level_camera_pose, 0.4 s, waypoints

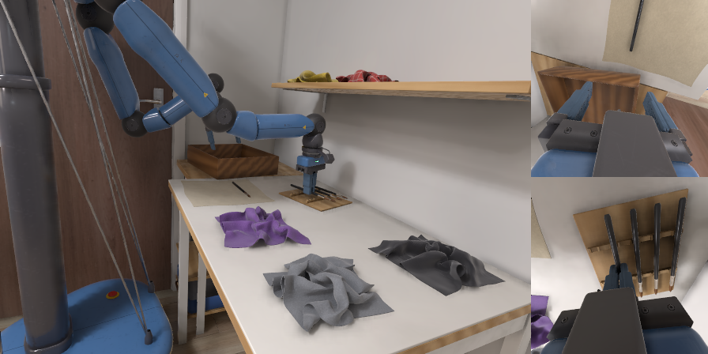R 176 299 1019, 5 100 5, 76 -7 64, 7. L -140 188 1193, 23 97 11, -88 26 -41, 94. Base. Camera 336, 2 25 97, 100 -8 0
R544575505505600505576493564007 L465547548523597511412526459094 B500500500

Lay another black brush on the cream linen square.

R543570505505600504577493564000
